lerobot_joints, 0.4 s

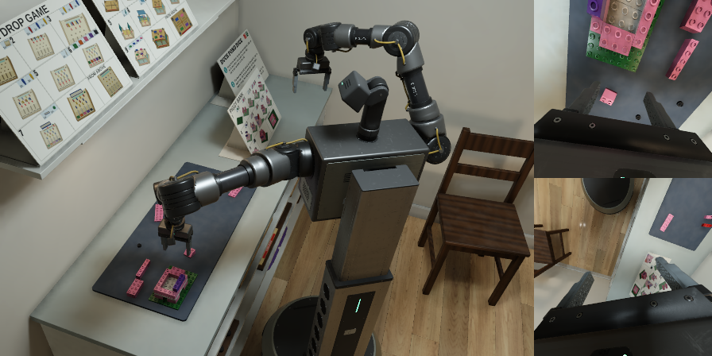R joints 155 -14 -132 84 -26 67 -155, 453 60 1298, 0 0 -100, 0 100 0, 110. L joints 71 120 -110 120 -54 -9 59, 94 616 890, 0 0 -100, 44 90 0, 77. Torso joints 787. Base. Camera -1102 649 2266, 73 -21 -66, -22 -97 6
{"right_j1.pos": 154.6, "right_j2.pos": -14.1, "right_j3.pos": -132.4, "right_j4.pos": 83.8, "right_j5.pos": -25.6, "right_j6.pos": 67.0, "right_j7.pos": -155.3, "right_grip.pos": 100, "left_j1.pos": 71.3, "left_j2.pos": 120.3, "left_j3.pos": -110.0, "left_j4.pos": 120.0, "left_j5.pos": -53.8, "left_j6.pos": -8.9, "left_j7.pos": 58.8, "left_grip.pos": 70, "t1.pos": 787.5, "forward.pos": 0.0, "left.pos": 0.0, "turn_left.pos": 0.0}

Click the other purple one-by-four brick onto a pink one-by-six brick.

{"right_j1.pos": 154.7, "right_j2.pos": -14.0, "right_j3.pos": -132.4, "right_j4.pos": 83.7, "right_j5.pos": -25.6, "right_j6.pos": 67.1, "right_j7.pos": -155.3, "right_grip.pos": 100, "left_j1.pos": 72.5, "left_j2.pos": 105.6, "left_j3.pos": -106.2, "left_j4.pos": 115.1, "left_j5.pos": -57.7, "left_j6.pos": -9.1, "left_j7.pos": 73.6, "left_grip.pos": 70, "t1.pos": 786.6, "forward.pos": 0.0, "left.pos": 0.0, "turn_left.pos": 0.0}
